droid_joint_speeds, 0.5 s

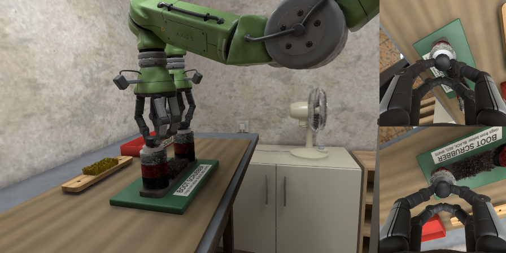R joints -21 -24 71 62 126 140 75, 435 -60 145, 0 0 -100, 31 95 0, 21, tips 18 -18 146, 18 19 146, -18 5 141, -18 -4 141. L joints -15 -32 69 74 122 145 -71, 410 109 146, 0 0 -100, 88 -47 0, 21, tips 18 18 146, 18 -19 146, -18 -5 141, -18 5 141. Torso joints 848. Base. Camera 151 604 267, 34 -92 -18, -94 -34 -6

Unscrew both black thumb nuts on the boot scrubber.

[-0.09, -0.14, 0.30, -0.28, 0.16, -0.22, -1.87, 0.95, 0.001, -0.015, 0.011, 0.000, 0.018, 0.018, 0.000, 0.017, 0.016, 0.000, -0.016, 0.016, 0.04, 0.27, -0.28, 0.09, -0.15, 0.18, 1.95, 0.95, 0.000, 0.000, 0.000, 0.000, -0.004, 0.002, 0.000, -0.002, 0.001, 0.000, 0.002, 0.001, 0.000, 0.000, 0.000, 0.000]
